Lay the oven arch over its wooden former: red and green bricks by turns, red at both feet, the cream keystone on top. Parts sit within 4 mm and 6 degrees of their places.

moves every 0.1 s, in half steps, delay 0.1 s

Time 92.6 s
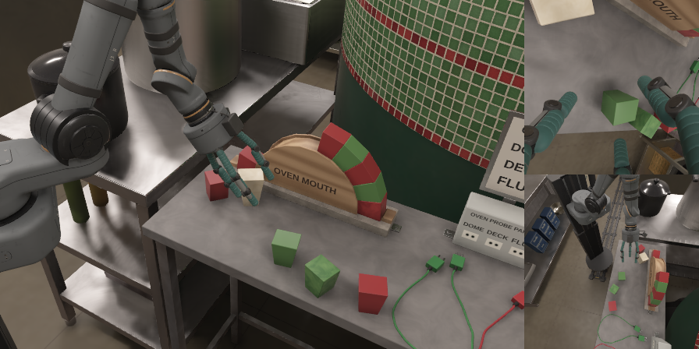C537 R498666456554583485572464559082e445548455

R528528426482476501500e547524459
R529532433484482501500e545528466
R524530453
R513518479
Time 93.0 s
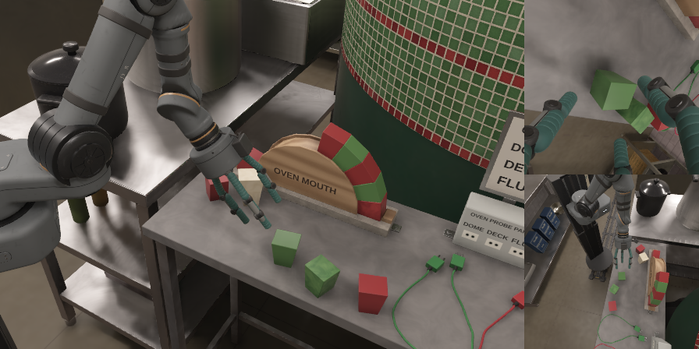C537 R504672442555582484563472572082e453553447

hold
hold
R499500499
R500500497
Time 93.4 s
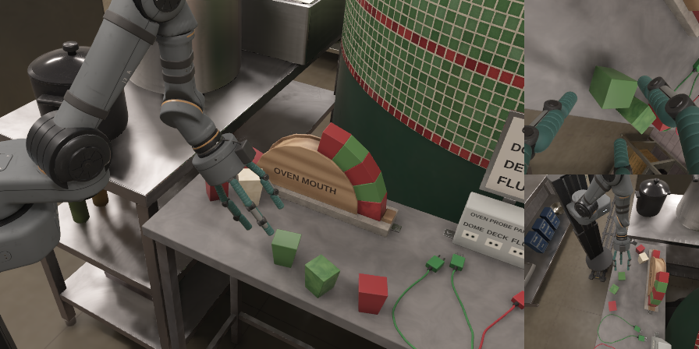C537 R504674441555582484564472572082e456555446

hold
hold
R516518499
R533538496
